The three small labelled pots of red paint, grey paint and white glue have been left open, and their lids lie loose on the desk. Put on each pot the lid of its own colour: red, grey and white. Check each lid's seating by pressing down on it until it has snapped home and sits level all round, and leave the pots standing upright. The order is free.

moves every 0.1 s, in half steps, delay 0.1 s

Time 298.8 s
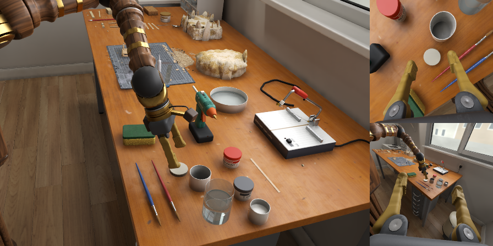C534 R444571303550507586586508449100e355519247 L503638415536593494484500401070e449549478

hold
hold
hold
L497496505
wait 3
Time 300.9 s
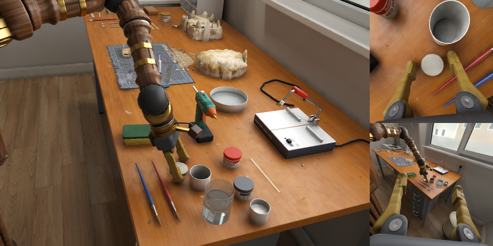C534 R444571303550507586586508449100e355519247 L506649415536593494484500401070e454551472

L497502505500500502490
L496502503500500502490
L496502503500500500490
L496502503500500500490
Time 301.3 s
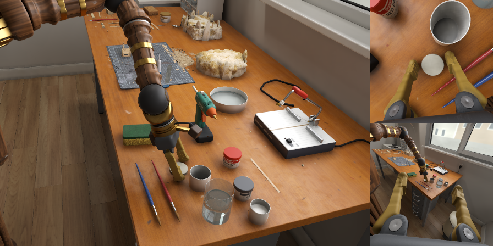C534 R444571303550507586586508449100e355519247 L506649415535593495485500401061e454551472

L496504503500500500494
hold
L496504503500500500493
hold
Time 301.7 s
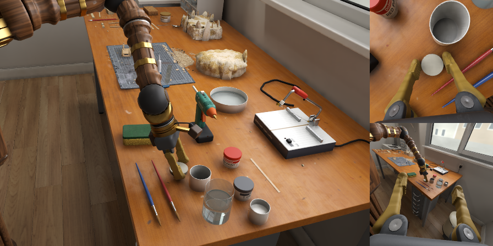C534 R444571304550507586586508449100e355519247 L506649415536593495485500401049e455551472

L499484504e511498485
L500448502
L510408498500500498500
L523378491499498496500
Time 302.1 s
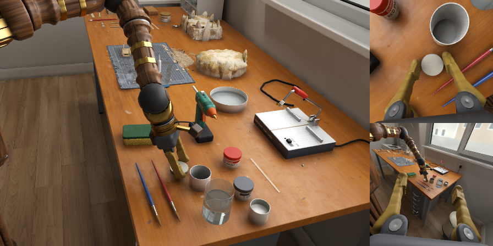C534 R444571303550507586586508449100e355519247 L506647415536593494485500401049e453551473

L545376481501498494500
L573390469500496492500
L597418455500496492500
L611454442500496490500
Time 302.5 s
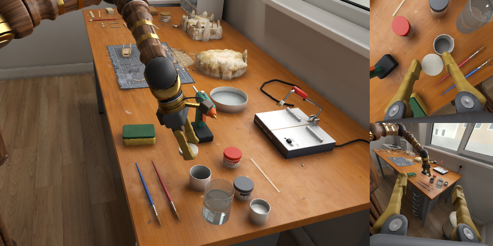C534 R444571304550507586586508449100e355519247 L513628412538592494486500401049e451545474

L616488431500498490500
L614516421498498488500
L603538413498498488500
L587552405498496488500
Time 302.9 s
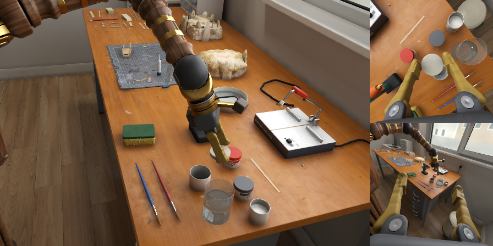C534 R444571303550507586586508449100e355519247 L532624401543590495488501401049e461540458

L557558400498496488500
L522552399498498490500
L496538419498498492500
L486522452
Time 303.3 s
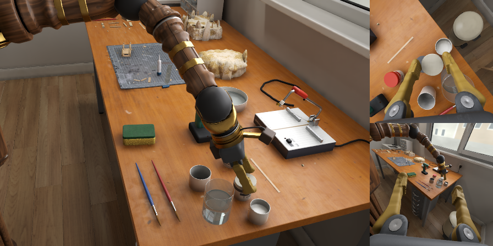C534 R444571303550507586586508449100e355519247 L545632385548588495490500401049e469545437

L488510482
hold
hold
hold
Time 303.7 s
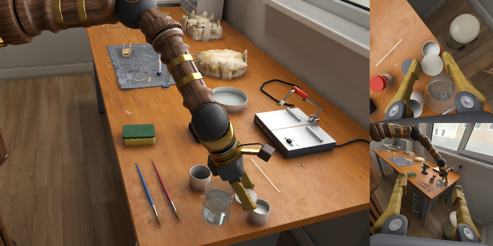C534 R444571304550507586586508449100e355519247 L544635379549587495490500400049e471546432

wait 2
L506504501
L520510498
L528514496
L526514497
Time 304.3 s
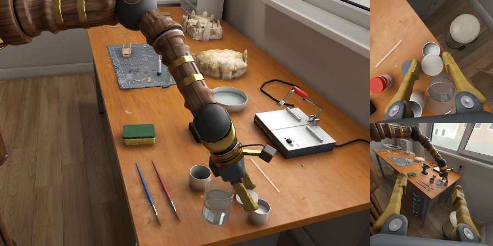C534 R444571304550507586586508449100e355519247 L545636378549587495490500400049e471547431

L520508500
L515504501
L506502501
L500500502
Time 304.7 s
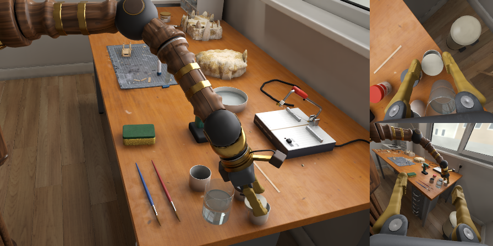C534 R444571304550507586586508449100e355519247 L550638378549587495490500400049e472551427

hold
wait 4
L494496501
hold
hold
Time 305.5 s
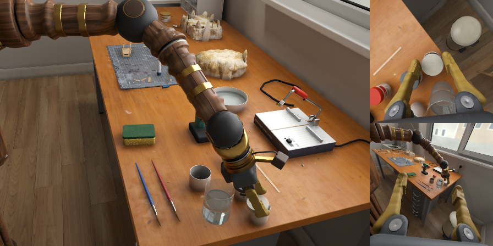C534 R444571303550507586586508449100e355519247 L551639378549587495490500400049e472552427

hold
hold
L496498503
L499498504
L501498504
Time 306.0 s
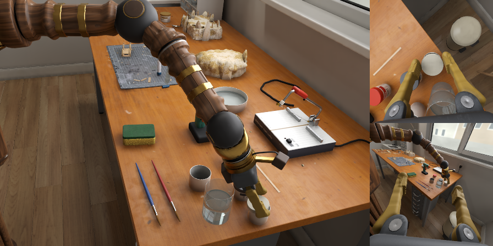C534 R444571303550507586586508449100e355519247 L551639377549587495490500400049e472552426

L500498502
L500498502
L500498502
L498500502
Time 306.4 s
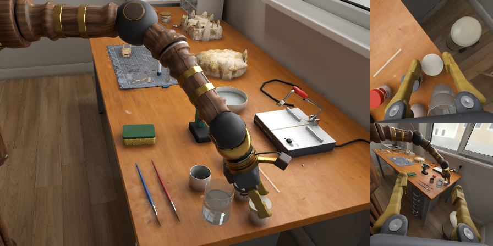C534 R444571303550507586586508449100e355519247 L553639377549587495490500400049e472553426

L496502501
L494506501
L494508501
L495506503
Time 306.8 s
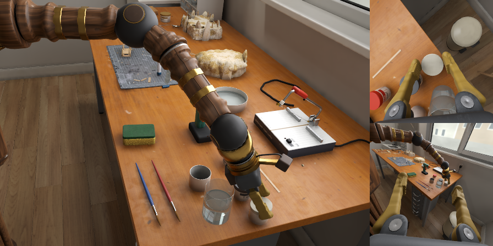C534 R444571303550507586586508449100e355519247 L553640377549587495490500400049e472554425

hold
hold
hold
L493502504500500498510
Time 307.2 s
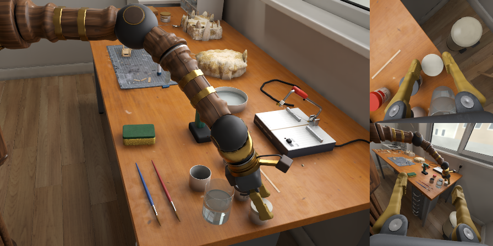C534 R444571303550507586586508449100e355519247 L553640377549587495490500400049e472555425

L493502504500500500507
hold
hold
L492486502
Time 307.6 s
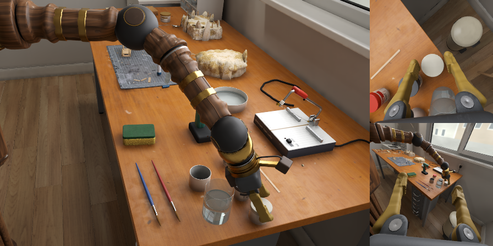C534 R444571303550507586586508449100e355519247 L553641377549587495490500400056e472555424

L492474502502500498500
L495468503
L496474503
L498484502
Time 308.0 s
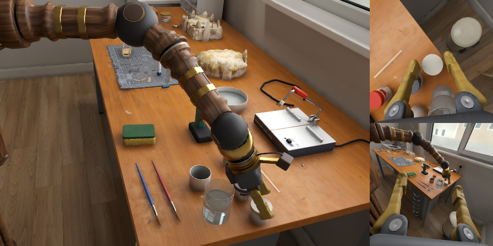C534 R444571303550507586586508449100e355519247 L553638377549587495490500400056e472554425

hold
hold
hold
L493496504500500500460
L495496503500500500460
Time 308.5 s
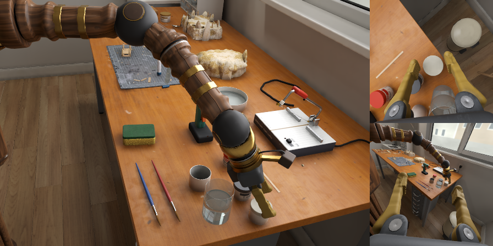C534 R444571303550507586586508449100e355519247 L554637377549587495490500400056e472553425

L495496503500500500460
L493496504500500498460
hold
hold
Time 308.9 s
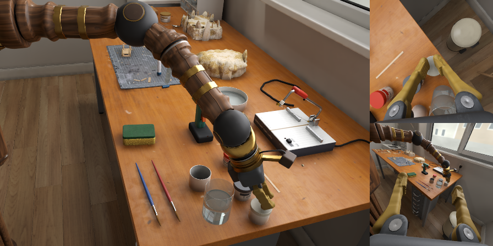C534 R444571303550507586586508449100e355519247 L554637377549587495490500400000e472553425

L493498504
L493508504
L493516504
L492520502
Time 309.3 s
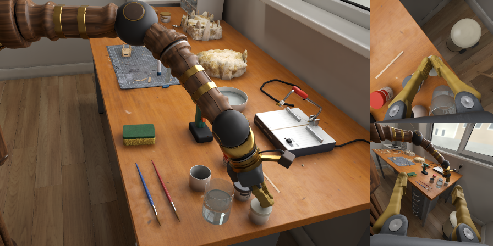C534 R444571303550507586586508449100e355519247 L554638377550587495490500400000e472553425

L492522502
L492528502
L492532502
hold
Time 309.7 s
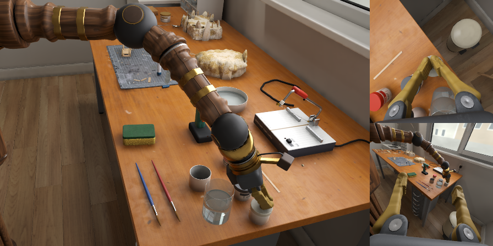C534 R444571304550507586586508449100e355519247 L554639377550586495490500400000e472555424

L492530502
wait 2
L492502502
L492474502500500502529
L488452502
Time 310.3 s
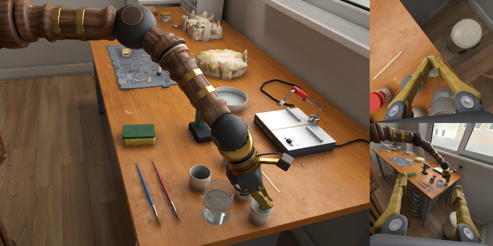C534 R444571304550507586586508449100e355519247 L554639377551586495490500400000e472555424

L482428504500500500540
L469410506500500500540
L459404508502500500540
L451400508502500500540
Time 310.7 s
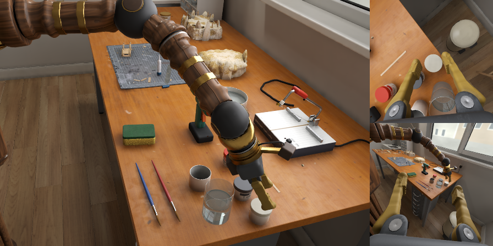C534 R444571304550507586586508449100e355519247 L553631377550587495490500400055e471548428

L446400507502500500532
L448410507500500500500
L455426507
L469452506
